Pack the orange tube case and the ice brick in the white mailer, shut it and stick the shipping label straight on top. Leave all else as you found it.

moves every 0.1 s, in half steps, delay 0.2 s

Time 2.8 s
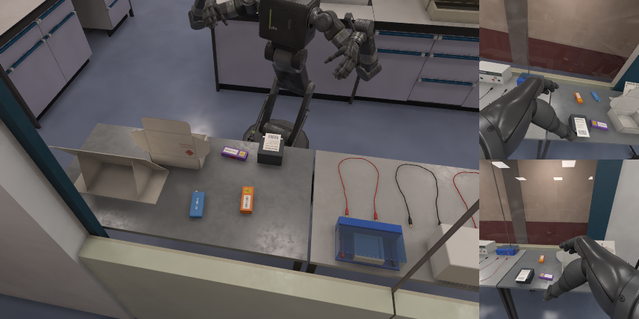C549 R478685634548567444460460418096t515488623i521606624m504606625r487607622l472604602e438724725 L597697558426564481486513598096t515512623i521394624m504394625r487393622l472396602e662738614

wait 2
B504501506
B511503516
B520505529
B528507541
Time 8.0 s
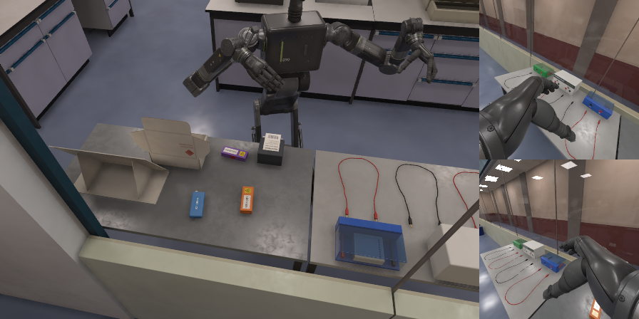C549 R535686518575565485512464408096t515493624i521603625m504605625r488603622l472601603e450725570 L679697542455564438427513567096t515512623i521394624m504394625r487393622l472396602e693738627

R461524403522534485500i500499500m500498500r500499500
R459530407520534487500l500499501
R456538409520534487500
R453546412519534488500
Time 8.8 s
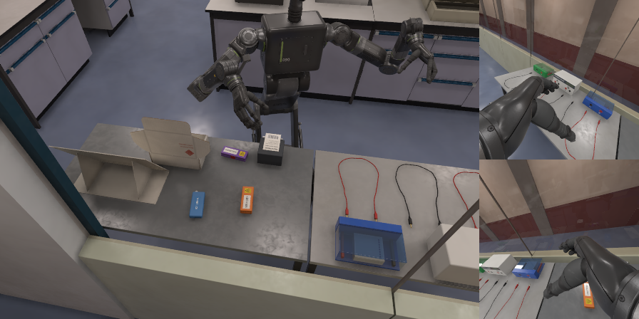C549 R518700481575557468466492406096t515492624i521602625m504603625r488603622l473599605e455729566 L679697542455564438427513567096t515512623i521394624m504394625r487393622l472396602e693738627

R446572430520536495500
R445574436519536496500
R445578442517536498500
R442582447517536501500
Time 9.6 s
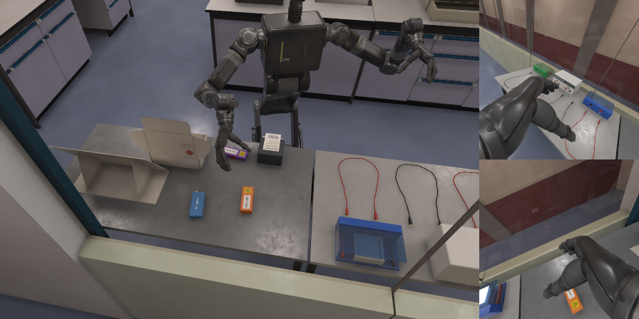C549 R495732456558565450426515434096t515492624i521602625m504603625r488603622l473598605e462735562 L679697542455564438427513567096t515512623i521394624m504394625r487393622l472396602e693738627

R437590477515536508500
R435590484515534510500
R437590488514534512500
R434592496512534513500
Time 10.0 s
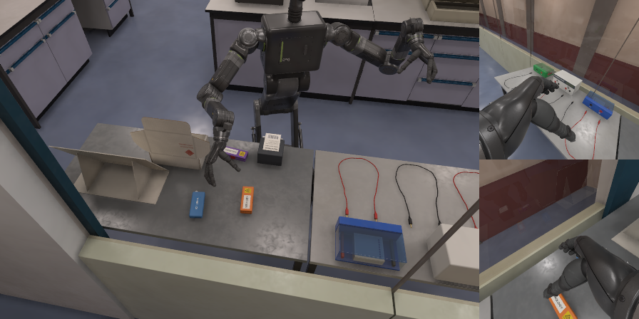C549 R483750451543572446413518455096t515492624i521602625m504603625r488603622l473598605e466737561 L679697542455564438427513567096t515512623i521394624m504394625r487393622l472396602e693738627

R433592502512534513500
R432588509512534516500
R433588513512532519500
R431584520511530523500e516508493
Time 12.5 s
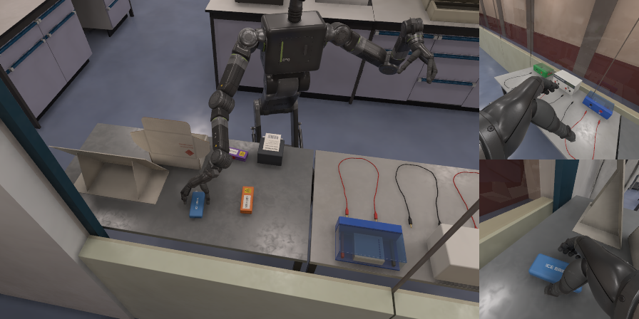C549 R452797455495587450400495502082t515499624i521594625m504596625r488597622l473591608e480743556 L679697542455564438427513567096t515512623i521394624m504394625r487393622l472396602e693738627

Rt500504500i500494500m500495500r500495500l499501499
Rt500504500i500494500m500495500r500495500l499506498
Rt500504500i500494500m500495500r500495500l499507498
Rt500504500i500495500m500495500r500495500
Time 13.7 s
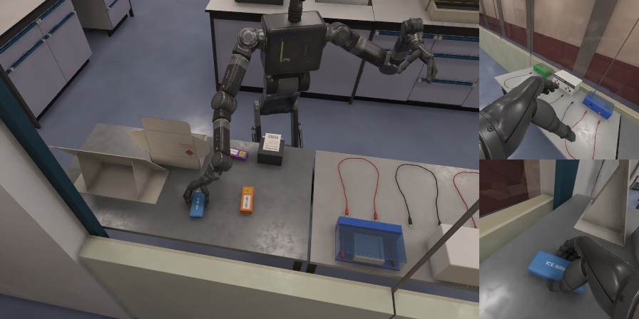C549 R451799455494587450400495502057t515508624i521580625m504578625r488582621l473589609e481743556 L679697542455564438427513567096t515512623i521394624m504394625r487393622l472396602e693738627

R500482500t502534494i500484498m500494498r500496501
R499452501t502535493i500483497m500491498r500498500
R497420503t502535492i499480496m500488497l500499500
R497396503r500496499
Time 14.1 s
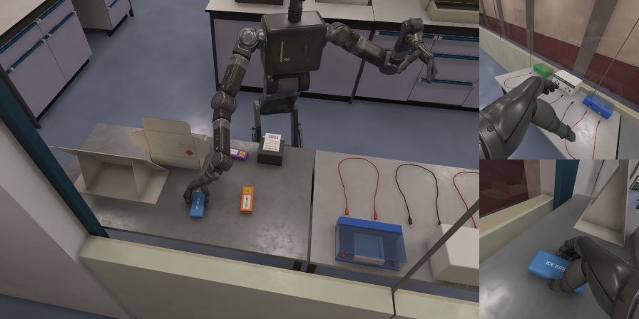C549 R452797455495587450400495502053t515512624i521579625m504579625r488578622l473589609e479742557 L679697542455564438427513567096t515512623i521394624m504394625r487393622l472396602e693738627

R499384501e463472504
R500380500l500498500e468464498
R500380500e475462494
R500378500e480460491
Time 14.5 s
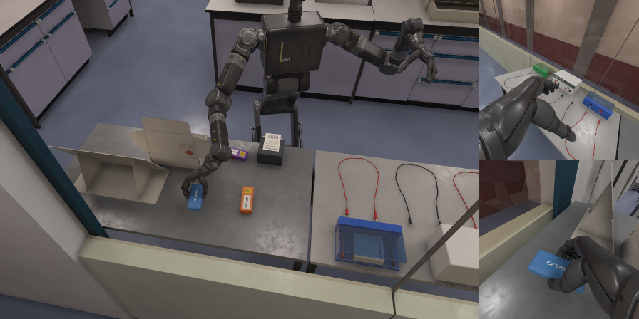C549 R451778455495586450400495502052t515512625i520579625m504579625r487578622l473588609e472738558 L678697542455564438427513567096t515512623i521394624m504394625r487393622l472396602e693738627

R500380503500498500500l500499500
R502382511500494500500
R511386523500488500500
R521400537500478500500l500499500
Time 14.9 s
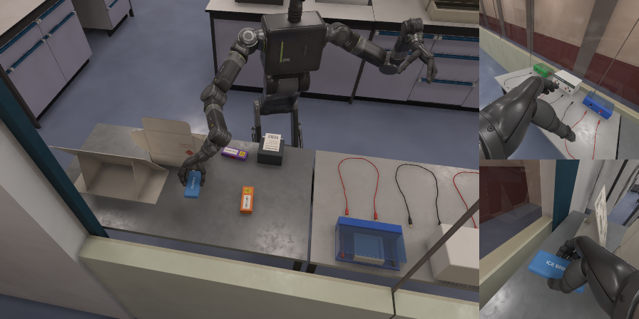C549 R452755455495587450400495501052t515512625i520579625m504579625r487578622l473586609e468731556 L679697542455565438427513567096t515512623i521394624m504394625r487393622l472396602e693738627

R531416553500468500500
R536436562500462500500e441496545
R537452566500460500500
R539462565500458500500t501534492l499499500
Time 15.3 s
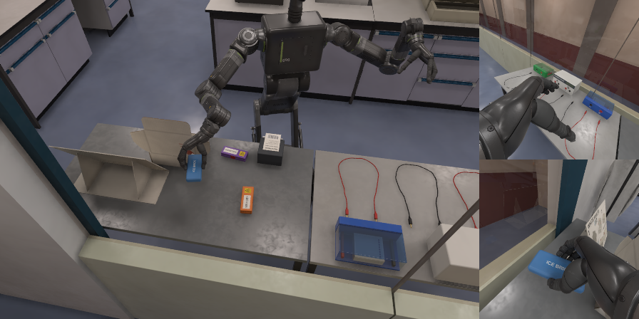C549 R457737463503586450401495485052t515512625i520579625m504579625r487578622l473585609e459729562 L679697542455564438427513567096t515512623i521394624m504394625r487393622l472396602e693738627

R540466566500458500500
R542468565501458499500
R542468565501458499500l500499500
R542468562500460497500
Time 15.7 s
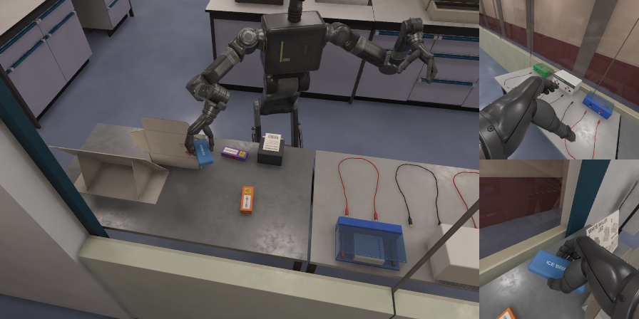C549 R465729475516586452409494459052t515512625i520579625m504579625r487578622l472584609e449728572 L678697542455564438427513567096t515512623i521394624m504394625r487393622l472396602e693738627

R540468564500460497500e460478545
R539468562501460499500
R539468562500458500500t501534492l500499500
R540466561500458500500
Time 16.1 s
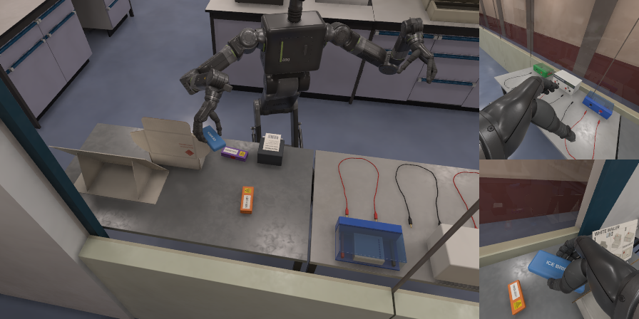C549 R474723488529586459424494436052t515512625i520579625m504579625r487578622l472583609e441725581 L678697542455564438427513567096t515512623i521394624m504394625r487393622l472396602e693738627

R540466561501458499500
R542466562501458499500
R542468562500458497500l500499500
R543466561499460499500
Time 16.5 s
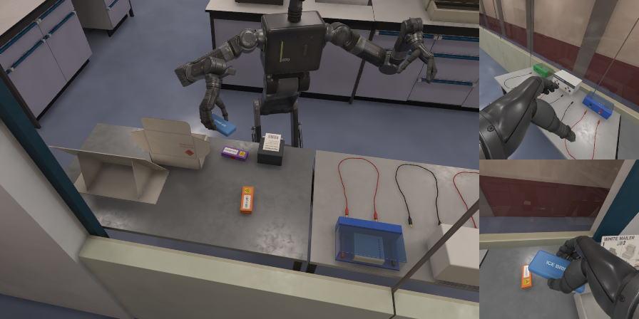C549 R482717500538587468444494417052t515512625i520579625m504579625r487578622l472582609e436720589 L678697542455564438427513567096t515512623i521394624m504394625r487393622l472396602e693738627

R541466558500462500500
R535472549501466499500
R527480538501474499500t501534492l500498500
R515488522501484499500
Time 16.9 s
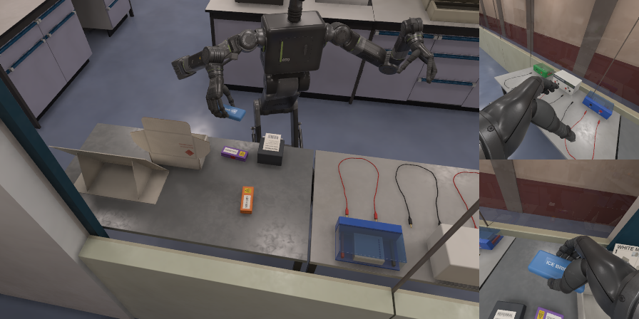C549 R491711513545587479468494405052t515512625i520579625m504579625r487578622l472581609e433716594 L678697542455564438427513567096t515512623i521394624m504394625r487393622l472396602e693738627

hold
hold
Rl500498500
hold
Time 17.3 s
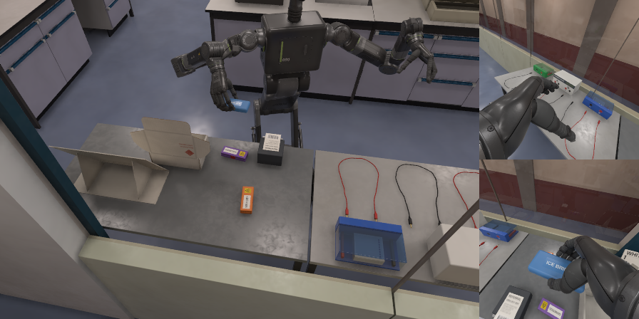C549 R494709517547587484477495403052t515512625i520579625m504579625r487578622l472579609e433716595 L678697542455564438427513567096t515512623i521394624m504394625r487393622l472396602e693738627

hold
hold
R500498497
hold
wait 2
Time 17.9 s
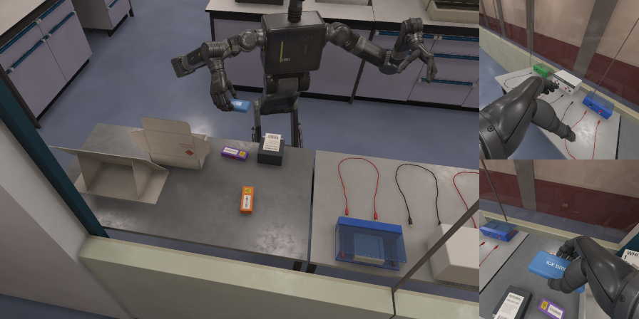C549 R494709516548587484477495403052t515512625i520579625m504579625r487578622l472578609e433716594 L678697542455564438427513567096t515512623i521394624m504394625r487393622l472396602e693738627

hold
B500496499
B499490496
B498482494
B497474491
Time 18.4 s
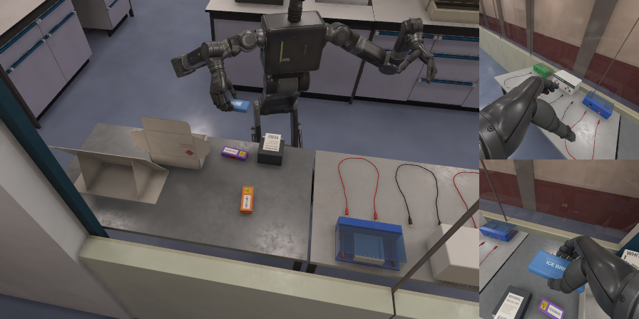C549 R492709516547587484477495403052t515512625i520579625m504579625r487578622l472578609e431716595 L677697541454564438427513568096t515512623i521394624m504394625r487393622l472396602e691738626

B496467489
B495461486
B494456485
B493450483
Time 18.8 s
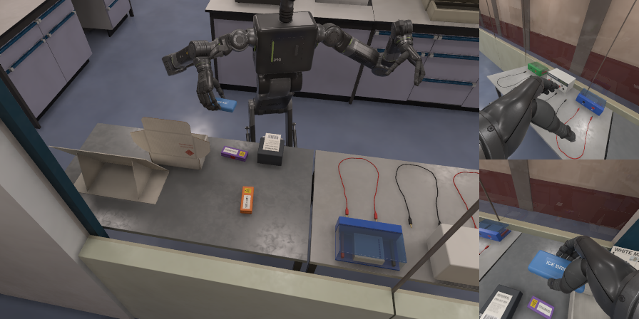C549 R474709519547587483473495404052t515512625i520579625m504579625r487578622l472578609e416716600 L660697538453564440430514570096t515512623i521394624m504394625r487393622l472396602e677737622

B493446481
R499498501 B492441479
B492439479
B492437478
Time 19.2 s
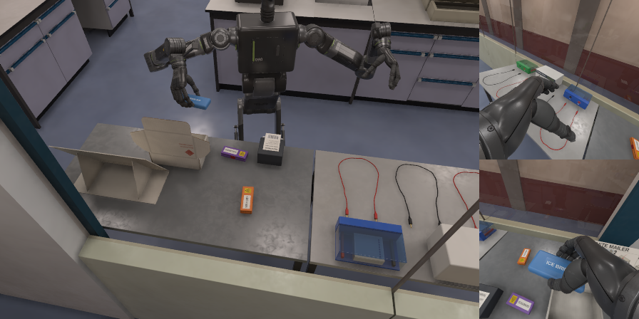C549 R445709525546587480468495405052t515512625i520579625m504579625r487578622l472578609e391716608 L631697533449564443434513574096t515512623i521394624m504394625r487393622l472396602e653738616

B491435477
B491435478
B491435478
B492437478
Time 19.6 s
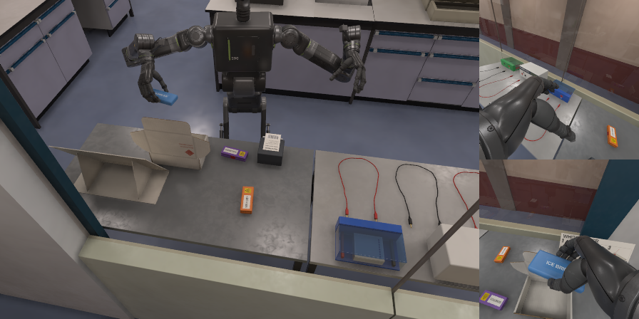C549 R409709534544587477462495408052t515512625i520579625m504579625r487578622l472578609e362716621 L596697529446564446439513578096t515512623i521394624m504394625r487393622l472396602e624738611

Rt500534492i501480496l500498500 B492440479
B492443480
B493446481
B494451483
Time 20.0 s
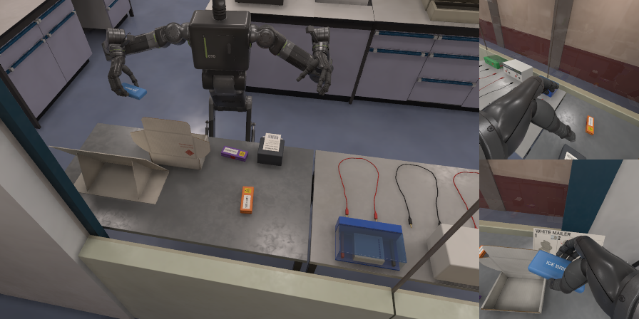C549 R376709544543586474456495410052t514512625i521579625m504578625r487578622l472577609e335716634 L562697528442565450444514582096t515512623i521394624m504394625r487393622l472396602e596738608

B494456485
R503498499 B495463487
B496469489
B497476491
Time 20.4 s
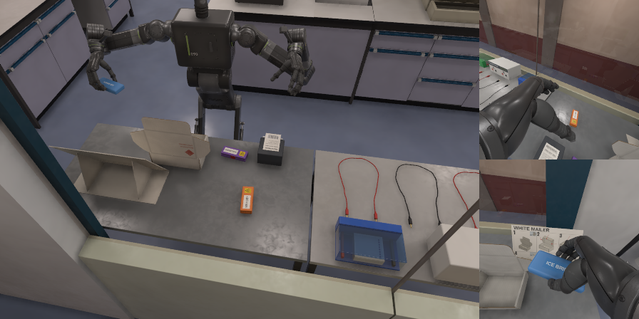C549 R353709554542586472452495413052t514511625i521579625m504578625r488578622l472577609e316716645 L537696529440565453448514584096t515512623i521394624m504394625r487393622l472396602e575738607

Rt502535492i499481497 B498483494
B499490497
hold
hold
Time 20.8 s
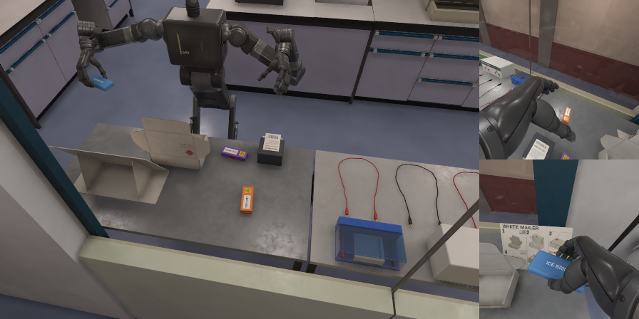C549 R344709558541586471450495413052t514512625i521579625m504578625r487578622l472577609e308716650 L528696530439565454450514585096t515512623i521394624m504394625r487393622l472396602e567738606

hold
hold
hold
hold
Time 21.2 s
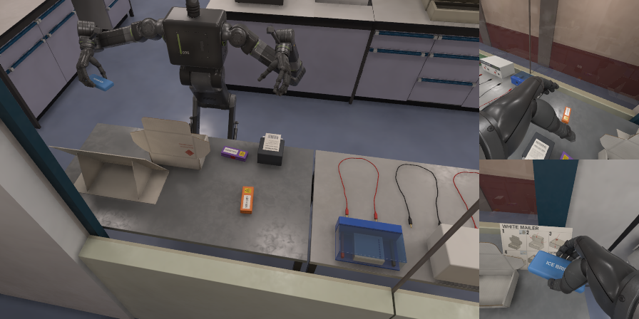C549 R345709558541587471450495413052t514512625i521579625m504578625r487578622l472577609e308716650 L529697529439564454450513585096t515512623i521394624m504394625r487393622l472396602e567738606

E506501
E527504
E558509
E591514
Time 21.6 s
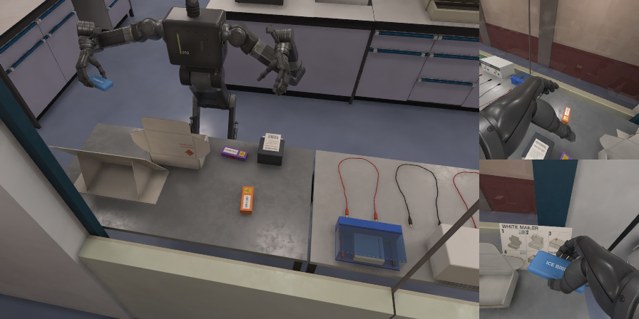C549 R344709558541586471450495413052t514512625i521579625m504578625r487578622l472577609e308716650 L528697529439564454450514585096t515512623i521394624m504394625r487393622l472396602e567738606

E619519
E636521
E639522
E627520
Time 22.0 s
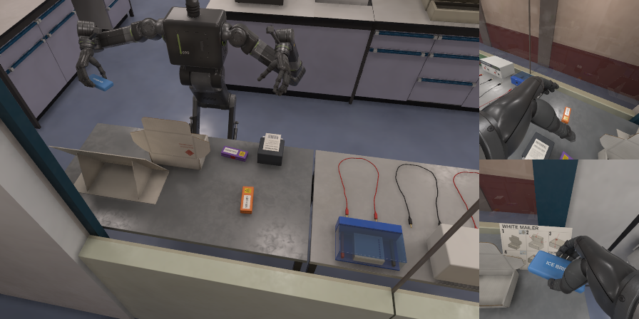C549 R344709558541587471450495413052t514512625i521579625m504578625r487578622l472577609e308716650 L528697529439564454450513585096t515512623i521394624m504394625r487393622l472396602e567738606

Rt503535492l499498500 E603517
E569511
hold
hold
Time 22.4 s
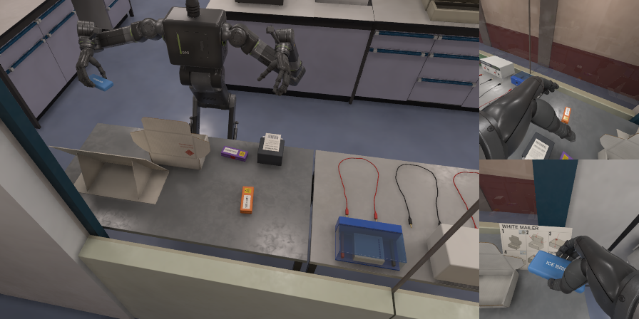C549 R344709558541587471450495413052t515512625i521579625m504578625r487578622l472577609e308716650 L528697529439564454450513585096t515512623i521394624m504394625r487393622l472396602e567738606

hold
hold
hold
hold
R504500498 L500500498r500501500
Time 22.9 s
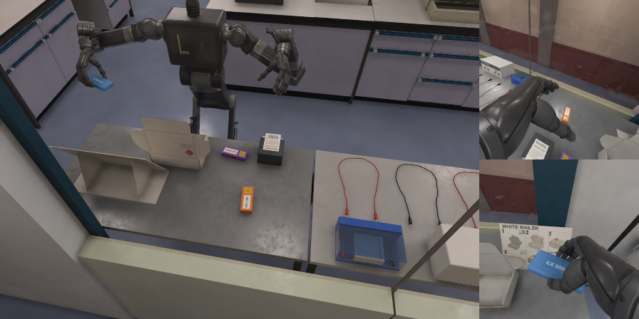C549 R344709558541587471450495413052t515512625i521579625m504578625r487578622l472577609e308716650 L528697529439564454450513585096t515512623i521394624m504394625r487393622l472396602e567738606

R520512494500498500500 L504510484504496506500t500499500i500501500r500504500l500503501
R542530487500494500500 L507524468508490512500t500492502i500504501m500502500
R568548481500492500500 L513540448512486520500t500499501i500501501r500502500l500501500
R584562474500490500500 L515550436516482524500t500499501i500502501m500504500l500500501
R595568472500490500500 L515560426519480526500
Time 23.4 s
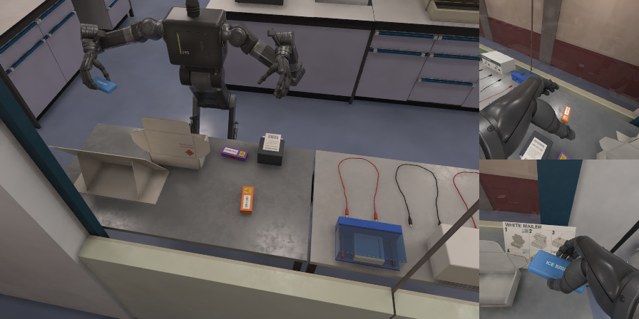C549 R351715556542587473453495412052t515512625i521579625m504578625r487578622l472577609e309720647 L529701524437562454444506583096t515508624i521397625m504395625r488397622l472399603e566739606

R595568470500488500500 L511564426520478524500l500500501
R595570472500488500500t501535492m501489498l500498500 L507572426520478524500
R591568474500490500500 L501576428520476522500
R593570474500490500500 L495584430522476518500
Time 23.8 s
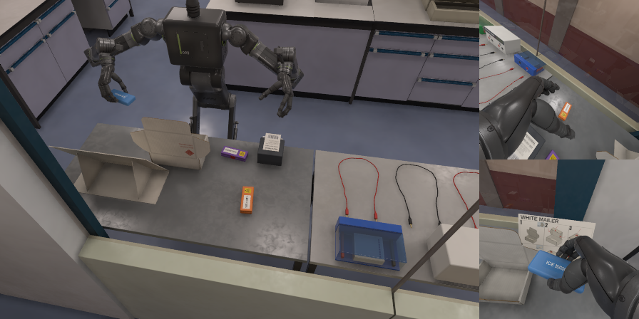C549 R370728550544587476460495409052t515512625i521579625m504578625r487578622l472576609e315731635 L531713509434558453434485574096t515508624i521398626m504398625r488397622l472399604e563740602

R593568474500490500500 L491586434522478514500
R595570474500488498500 L487588436520478512500
R593568474498488498500 L483588440520478510500
R591568474498488500500 L477588446520478508500
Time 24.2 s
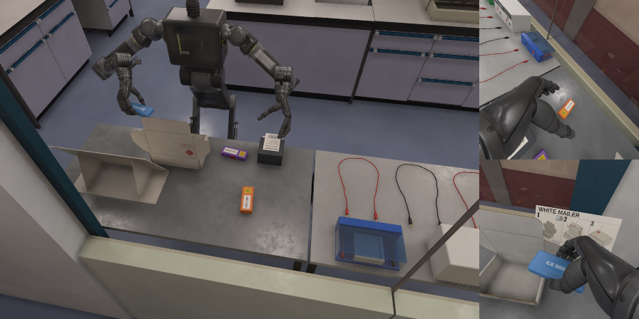C549 R389743544546587479466495406052t515511625i521579625m504578626r487578622l472576609e324742624 L530731496434558452427467559096t515508624i521398626m504398625r488397622l472400604e557744595

R593568474498490500500 L473590449520478504500
R591568474500490500500 L469590453518478500500
R592568476500490500500 L465590455518480496500
R592570476500488500500 L461592459518480494500
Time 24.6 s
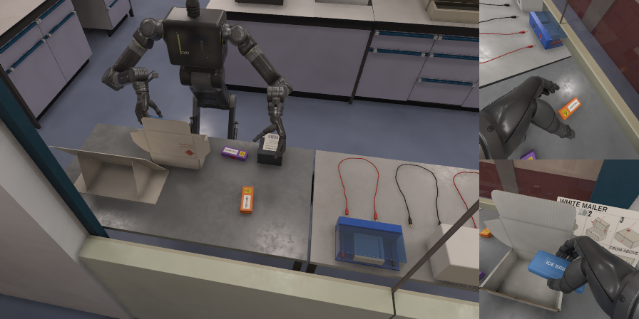C549 R407757538547586483474495404052t515511625i521579625m504578626r487578622l472576609e337753617 L526749485440563451421457543096t515508624i521398626m504398625r488397622l472400604e547747587

R588570478500490500500 L459590461516480490500
R570574483498492500500 L457588465514480484500
R548578489498494498500e534526505 L455586465512480480500
R524584496 L455582467509480474500
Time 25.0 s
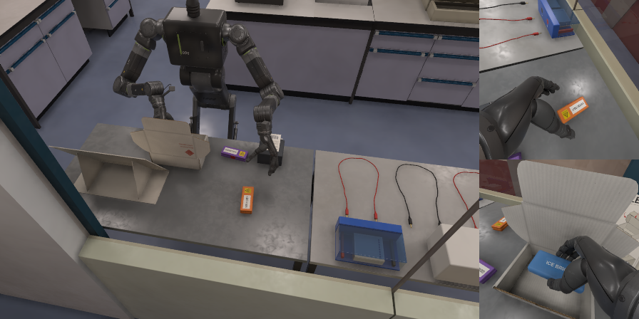C549 R425771533548587486481495402052t515511625i521579625m504578626r487578622l472576609e350760612 L518768476451572451413459527096t515508624i521398626m504398625r488397622l472400604e535750580

R506584500t500535492m501489497l501498500 L453574467505480470500
R496584502 L459558469499484466500
R496578502 L465542471495486464500
R498558502 L473524473491490464500
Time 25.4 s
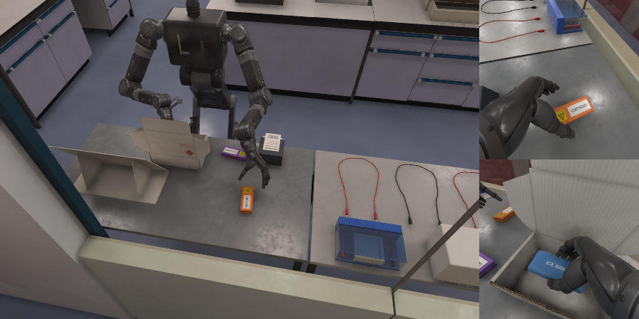C549 R428788532549586487482495402052t515511625i521579625m505578626r488578622l472576609e353765617 L511784469472582450404476514095t515508624i521398626m504398625r488397622l472400604e521750573

R498534502 L477510474489492464500
R498518502 L484502478489494470500
R498510502 L488498484492496478500
L494496492494498488500
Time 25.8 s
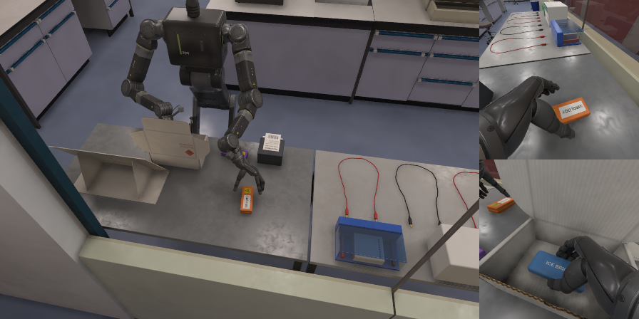C549 R428798532549586486482495402052t515511625i521579625m505578626r488578622l473577609e354767620 L507788464494582443400499509095t515508624i521398626m504398625r488397622l472400604e510748568

hold
hold
hold
hold
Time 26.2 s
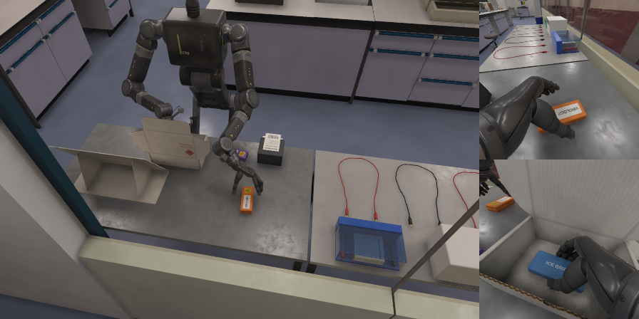C549 R428798532549586486482495402052t515511625i521579625m505578626r488578621l473577609e354768621 L507788462499581441400505508095t515508624i521398626m504398625r488397622l472400604e507747567

hold
R500498504 L500496506
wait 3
R500492504t500527495i500486498m500492498r500497499l500499500 L500514498t500496500m500503500r500503500l500503501
R500480502t500509499i500495499m500497499r500499500 L498532494500502498500t500494500i500503500m500505500r500505500l500505502
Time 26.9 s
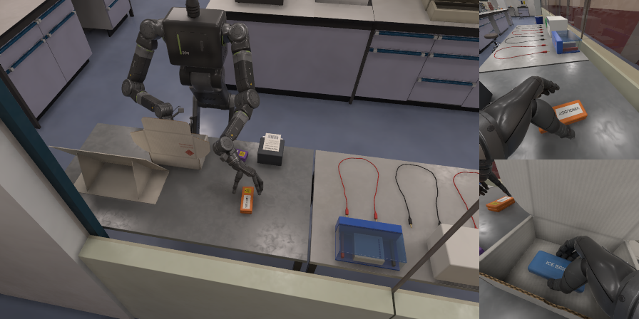C549 R428798533549586486482495402052t515511625i521579625m505578626r488578621l473577609e354768621 L507788463499581441400505508095t515508624i521398626m504398625r488397622l472400604e508748568

R498460502t500499500i500501500m500501500r500501500l500501500e492486484 L498544492t500494500m500505500r500505500l500505502
R498438500t500499500r500502500l500502500 L498542492t500494500i500503499m500505500r500505500l500506502
R498412502t500499500i500502500m500502500r500503500l500503500 L498534494t500494500i500503499m500505500r500505500l500506501
R496394502500502500500t500499500i500503500m500503500r500503500l500503500 L500524500t500493500i500504500m500505500r500505500l499504500
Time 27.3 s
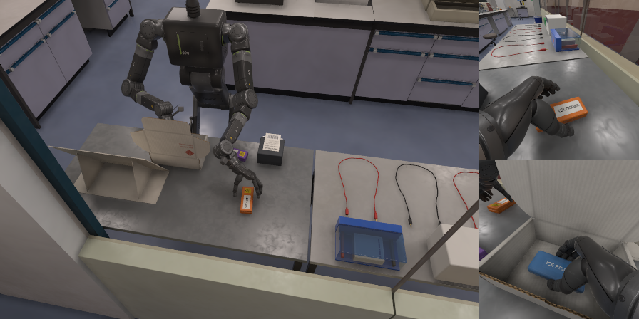C549 R428794533549586486482495402056t515509624i521580625m504579625r488578621l473577609e353766619 L507794461499581441401506509085t515502624i521402626m504403625r488402622l473408608e504746566

R476390506500506498500t500496500i500506500m500506500r500506500l500509500 L500510502t500494500i500506500m500505500r500505500l499499499
R452400511500512494500t500494500i500509500m500509500r500509500l500510500e464470489 Lt500494500i500506500m500505500r500505500l499494498
R420428516498518490500t500496500i500506500 Lt500494500i500505500m500505500r500505500
R398450520498524486500 Lt500495500i500506500m500505500r500505500
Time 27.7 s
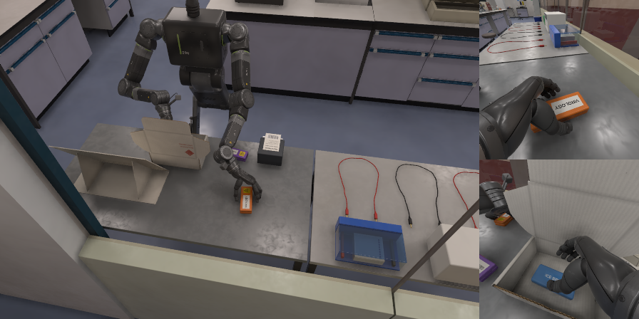C549 R425774533549586485479495402062t515507625i521584626m504584626r488583621l473585609e349761614 L507799460499581441401506509071t515495624i521407625m504409625r488408621l473416611e501746566

R388464522498528484500l500502499 Lt500495500i500506500m500505500r500505500
R384464522496528484500 Lt500495500i500506500m500505500r500505500
R386466522496528484500t500501500 Li500506500m500505500r500505500
R388468522496528484500e437468573 Lt500496500i500505500m500505500r500505500
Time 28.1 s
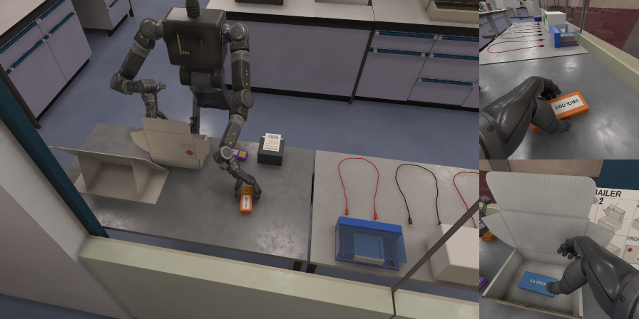C549 R406764537554580474462496407071t515503624i521589625m504589625r488589621l473590609e337758626 L506799460499581441401506509058t515488624i521415625m504415625r488414621l473414610e501746566

R388470516498530484500e445464567 Lt500496500i500505500m500505500r500505500
R390472506498534486500e457468557 Li500505500m500505500r500505500
R402480484498536490500 Lt500501500i501500500m500505500r500505500
R417492462498540492500 Lt500489499i500505500m500502500r500505500
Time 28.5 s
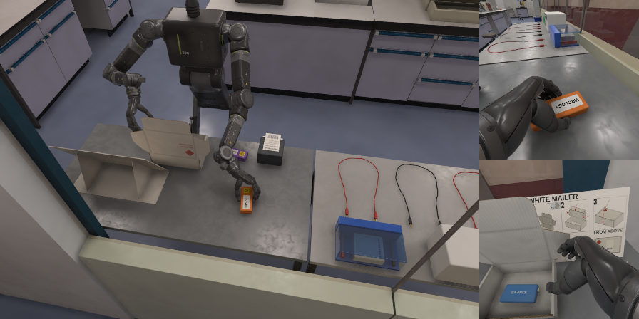C549 R383758540556574462445498417070t515504624i521589626m504589625r488589621l473591608e326752640 L506799460499581441401506509050t515485624i521420625m504421625r488420621l473413610e501746566

R435502439498542496500 Lt501476496i500511499m500504499l499497499
R448508425498542498500 Lt502465491i499517497m500507498r500504499l499498499
R466514419500536502500 L502492502t502468492
R482516420500528502500 L502482502t502467490i499519496m500511497r500505499
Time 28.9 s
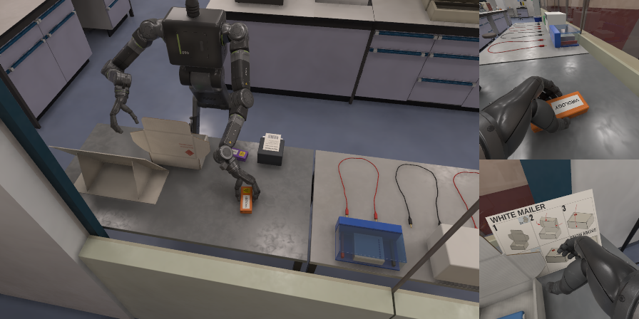C549 R367757531547570447424501435070t515504624i521589625m504589625r488589621l473591608e330755636 L506799460499581441401506509047t516484624i521421625m504422626r488423622l473413610e501745566

R501514434500516502500e539512441 L502460502t502468491
R511510456 L502438502e530496499
R512504480 L502418504
R506500494 L502406504
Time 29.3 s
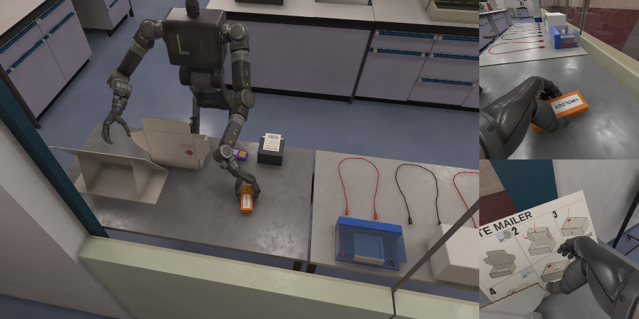C549 R363760516538571440415501447070t515504624i521589625m504589625r488589621l473591608e337758624 L506794460499581441401506509046t516483624i520421625m504422625r487424621l473415610e505746566

L500414504
L500434502
L500462502
Lt501467491
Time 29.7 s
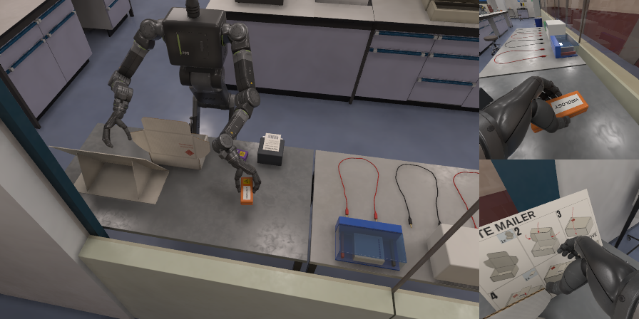C549 R364760514537571440415500448070t515504624i521589625m504589625r488589621l473591608e338758623 L506778461499581441401506509046t516483624i520421625m504422625r487424621l473415610e509744565

hold
hold
hold
hold
R502496502
